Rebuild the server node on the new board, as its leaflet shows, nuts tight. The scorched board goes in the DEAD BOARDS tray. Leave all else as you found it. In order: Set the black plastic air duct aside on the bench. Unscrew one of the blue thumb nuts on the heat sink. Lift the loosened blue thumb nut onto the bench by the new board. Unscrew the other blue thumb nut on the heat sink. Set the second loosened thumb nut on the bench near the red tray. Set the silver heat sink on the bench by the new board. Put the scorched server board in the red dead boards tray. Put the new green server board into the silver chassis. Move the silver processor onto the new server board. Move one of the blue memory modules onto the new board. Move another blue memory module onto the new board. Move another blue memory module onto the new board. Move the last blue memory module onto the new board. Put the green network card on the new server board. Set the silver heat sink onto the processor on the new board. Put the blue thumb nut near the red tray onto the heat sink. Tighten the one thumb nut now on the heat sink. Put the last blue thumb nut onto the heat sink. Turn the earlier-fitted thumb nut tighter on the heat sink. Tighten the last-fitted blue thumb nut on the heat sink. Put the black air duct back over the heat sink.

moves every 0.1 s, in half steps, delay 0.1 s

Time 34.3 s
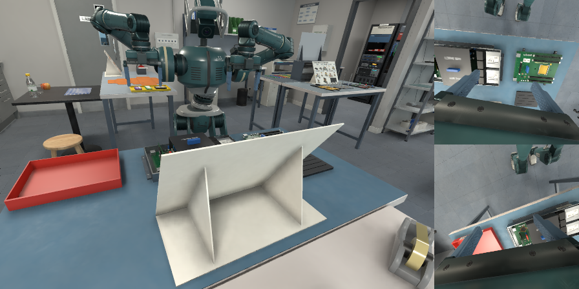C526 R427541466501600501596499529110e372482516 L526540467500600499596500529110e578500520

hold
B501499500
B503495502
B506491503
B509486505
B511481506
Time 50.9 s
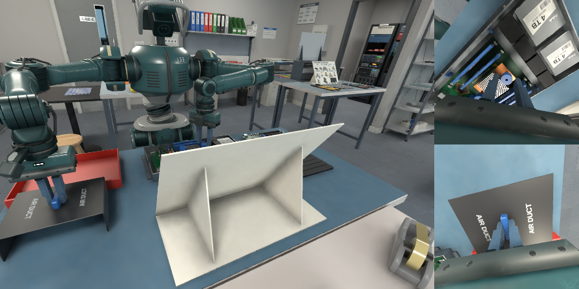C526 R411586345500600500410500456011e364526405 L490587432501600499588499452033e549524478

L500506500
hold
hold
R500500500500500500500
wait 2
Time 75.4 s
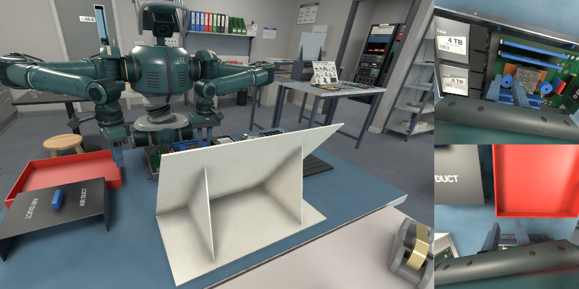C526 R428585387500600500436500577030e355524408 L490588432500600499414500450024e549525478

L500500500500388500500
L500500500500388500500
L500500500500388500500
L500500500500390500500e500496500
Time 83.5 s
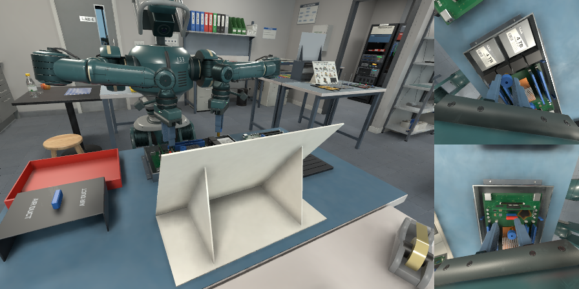C526 R462579417499600500436500577033e388519402 L505576443500600498471498404024e560520495

R537524534 L532506525500538500500
R521528517 L532508525500538500500
R508524506 L532508525500538500500
R502514501 L532506525500536500500
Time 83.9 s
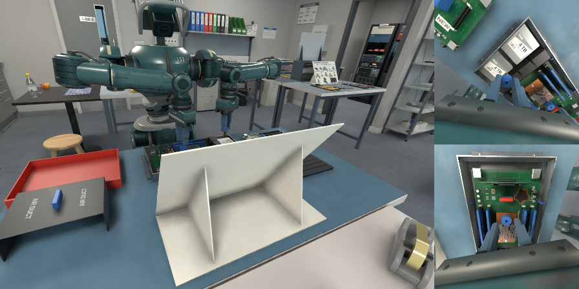C526 R471583425499600500436499577033e399521403 L512578448500600498445499416024e563522504

L532506526500536500500
L532508526500538500500
L532510525501538498500
L532512525501538498500
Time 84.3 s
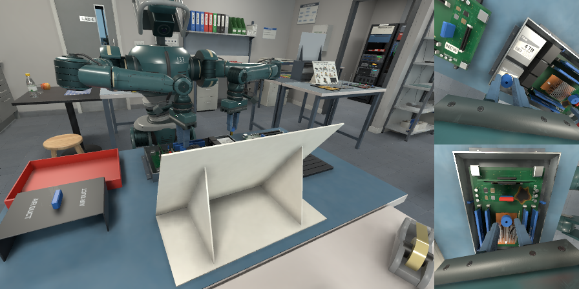C526 R471585425500600500436500577033e399522403 L519579454500600498424499435024e566524514

L532514525500538500500
L531516524500538500500
L527518522500536500500e503502539
L524526519500528500500
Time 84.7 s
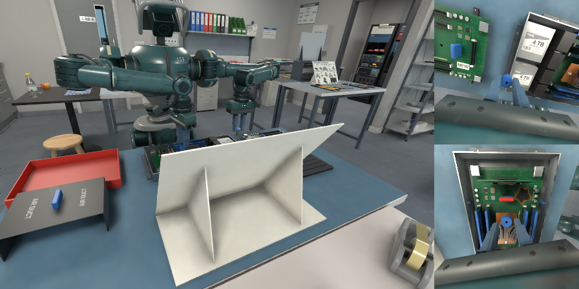C526 R471585425500600500436500577033e399522403 L526582459500600499409500459024e567526523

L521536517500520500500
L513542511500512500500
L505540504
L500530500
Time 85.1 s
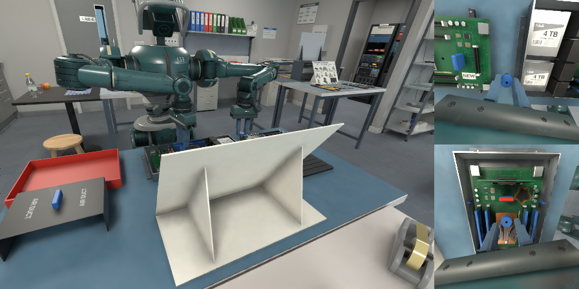C526 R471585425500600500436500577033e399522403 L531589462500600499403500474024e567528528

L498520499
L500514500
L500510500
L500506500
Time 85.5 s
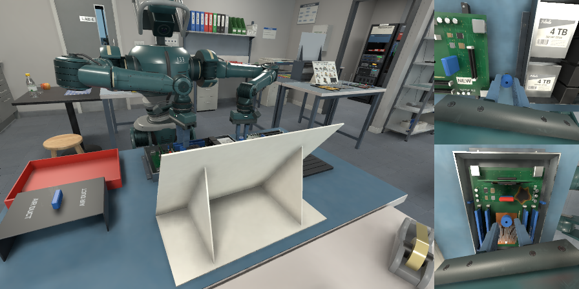C526 R471585425500600500436500577033e399522403 L531595462500600499403500475024e567529528

hold
hold
R500504500500502500500
R499510497
R499516497500502500500
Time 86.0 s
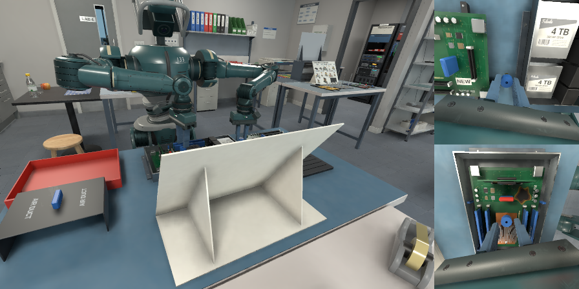C526 R471585425500600500437500577033e399522403 L531595462500600499403500474024e567530528

R500520500
R500518500
R500512500
R500506500
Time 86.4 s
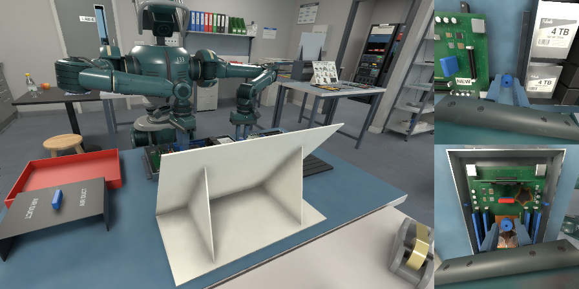C526 R471589425500600500437500578033e399524403 L531595462500600499403500474024e567530528

hold
hold
hold
R501500498500500500485 L500502500500500500510
L500502500500500500509
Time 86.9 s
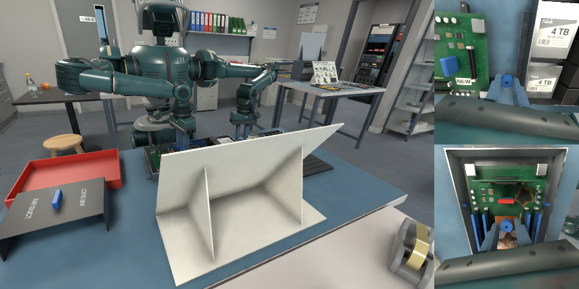C526 R471590425500600500437500578033e399524403 L531595462500600499403500474024e567530528

R500500500
hold
hold
hold
R500500500501476498494 L500492500
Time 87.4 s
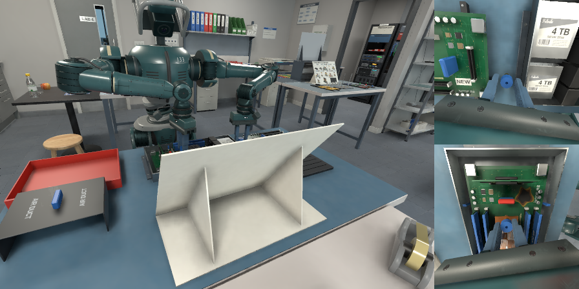C526 R471590424500600500437500578024e399524403 L531595462500600499403500475034e567530528

R500500500501432498500 L500480500
R500500500500398500500e500498500 L501472498500504500500
R500500500500388500500 L501472498500514500500
R500500500500388500500 L502480501500524500500
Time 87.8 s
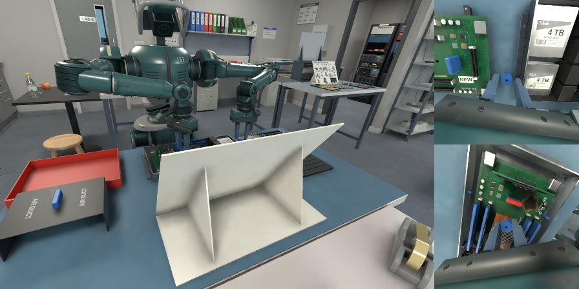C526 R471590424500600501410500544023e399525403 L531592462500600499403500476033e567529528

R500500500500388500500 L500488500500532500500
R500500500500388500500 L502492501500538500500
R500500500501388498500 L502492501500540500500
R500500500501388498500e500498500 L504494502500538500500
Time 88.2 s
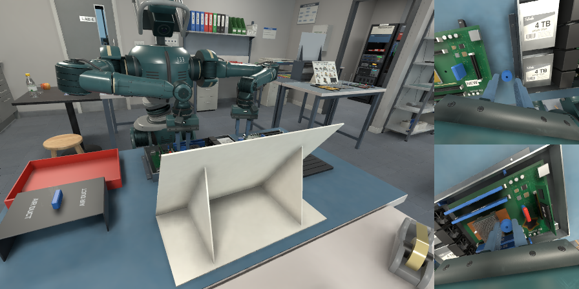C526 R471590424500600501407500463023e399525403 L531588462500600499400500498033e567528529

R500500500501386498500 L504494502498538499500
R498500499499388497500 L504494502498538499500
R498500499501388498500 L504494502500540500500
R498500499500388500500 L504494502500540500500
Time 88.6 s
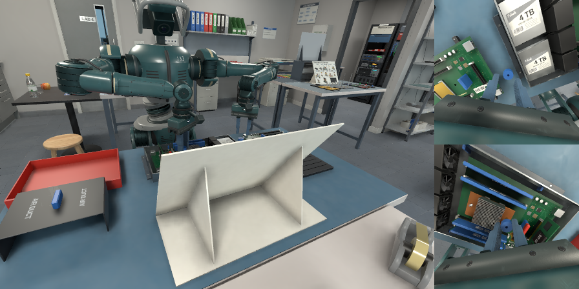C526 R471590425500600501466501406023e399525403 L532587463501600498404501527033e567527530

R498500499500388500500 L504494502500538500500
R498500499500388500500 L504494502500538500500
R498500499500388500500 L505496503500538500500
R498500499501388498500 L505496503500538500500
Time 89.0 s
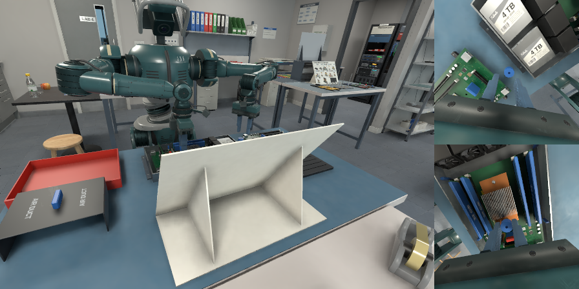C526 R471590425500600501547501412023e399526403 L533586463500600498416501554033e567527531

R498500499501386498500 L504496502500538500500
R499500497500388500500 L504494502500538500500
R499500497500390500500 L505494503500538500500
R499500497498388499500e499494502 L505496503500536500500e497492505
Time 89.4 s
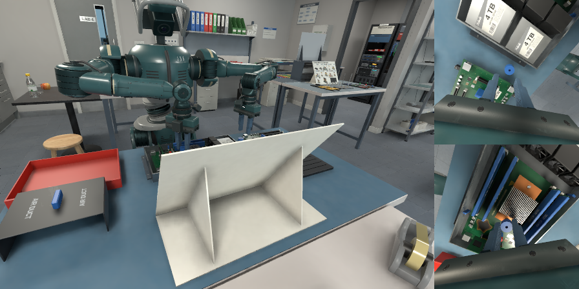C526 R471590425500600501597500476023e399527402 L534585464500600499435501576033e567527532

R499500497498388499500 L504498502500532500500
R499500497498388499500 L504498502500524500500
R501500498500388500500 L504502502500516500500
R501500498500388500500 L502504501500508500500
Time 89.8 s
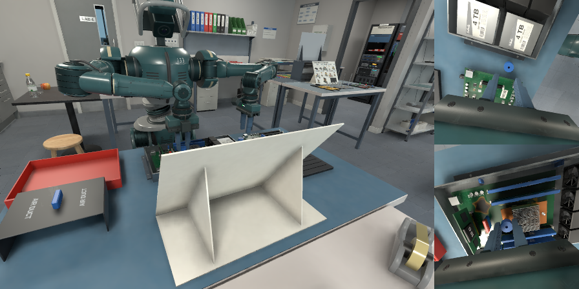C526 R471590425500600501583499556023e399526403 L535584464500600499455501589033e567526533

R501500498501388498500
R501500498501412498500
R501500498498456499500
hold
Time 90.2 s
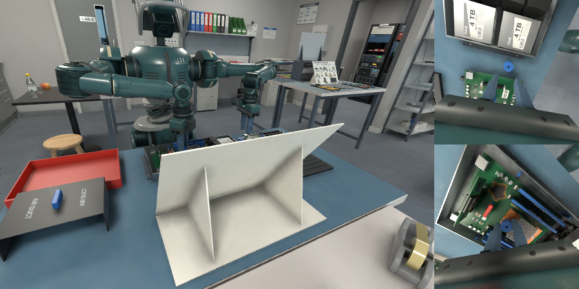C526 R471590425500600501521499598023e399527402 L535585464500600499458501591033e567526533

hold
R500500500500500500510
hold
hold
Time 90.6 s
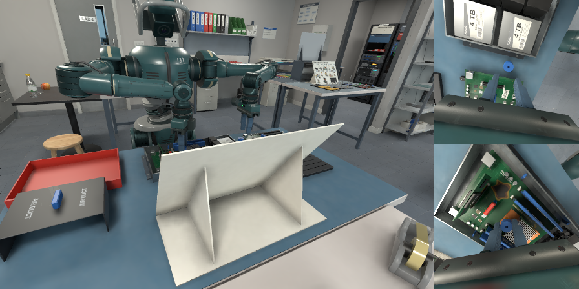C526 R471590425500600501516499599027e399527402 L535585464500600499458501591033e567526533

R500500500
R500500500500508500500
R500500500500548500500e500492500
R500500500500590500500
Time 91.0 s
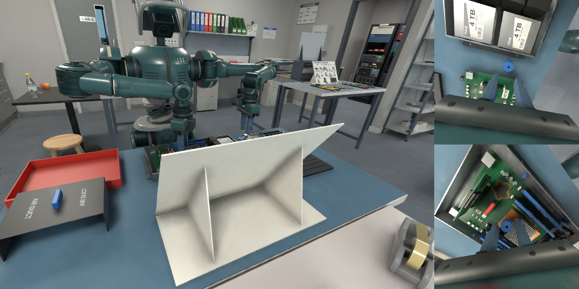C526 R471590424500600501518499598033e399527402 L535585464500600499458501591033e567526533

R500500500500608500500
R500502500500612500500
R500500500500612500500
R499500502500612500500
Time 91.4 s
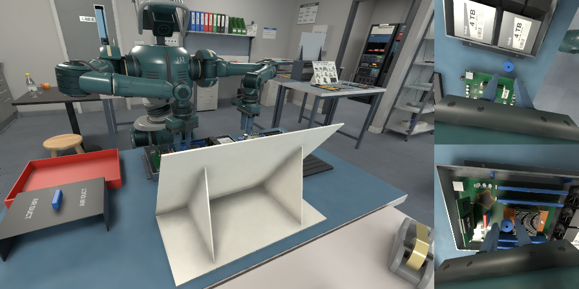C526 R471590424500600501579500561033e399526402 L535585464500600499458501591033e567526533

R500500500502612501500e502492501
R500500500502612501500
R500498500500612500500
R500498500499612502500
